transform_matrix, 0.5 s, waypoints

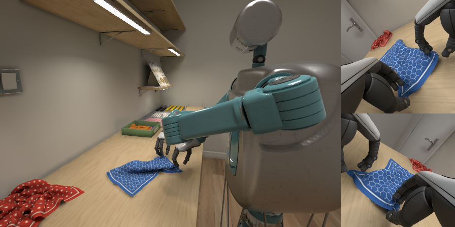R 445 -180 817, -5 23 -97, 48 86 18, 27, tips 15 26 124, 21 68 125, 4 68 125. L 343 -100 818, 14 -7 -99, -81 -58 -7, 27, tips 15 -26 124, 21 -68 125, 4 -68 125. Base. Camera 248 626 1220, 20 -96 -22, -98 -20 1
right matrix: -0.877 0.478 -0.047 0.445 0.457 0.860 0.227 -0.180 0.149 0.177 -0.973 0.817; gripper: 0.027; thumb: 0.015 0.026 0.124; index: 0.021 0.068 0.125; middle: 0.004 0.068 0.125
left matrix: 0.572 -0.809 0.138 0.343 -0.809 -0.584 -0.069 -0.100 0.137 -0.072 -0.988 0.818; gripper: 0.027; thumb: 0.015 -0.026 0.124; index: 0.021 -0.068 0.125; middle: 0.004 -0.068 0.125
base: 0.000 0.000 0.000

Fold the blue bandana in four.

right matrix: -0.781 0.623 -0.045 0.445 0.608 0.775 0.172 -0.180 0.142 0.107 -0.984 0.857; gripper: 0.032; thumb: 0.015 0.022 0.124; index: 0.021 0.071 0.125; middle: 0.004 0.071 0.125
left matrix: 0.441 -0.892 0.095 0.358 -0.887 -0.450 -0.109 -0.097 0.140 -0.036 -0.990 0.858; gripper: 0.032; thumb: 0.015 -0.022 0.124; index: 0.021 -0.071 0.125; middle: 0.004 -0.071 0.125
